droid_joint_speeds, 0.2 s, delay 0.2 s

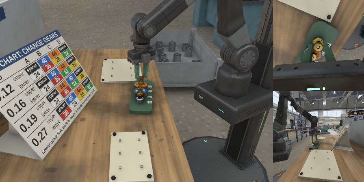R joints 14 29 98 0 53 -104, 453 -165 70, -1 0 -100, -100 0 1, 29. Torso joints 393. Camera 924 622 529, -43 -75 -50, -87 49 0

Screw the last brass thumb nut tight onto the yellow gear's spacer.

[0.00, 0.00, 0.01, -0.01, -0.02, -0.12, 0.88, 0.000]
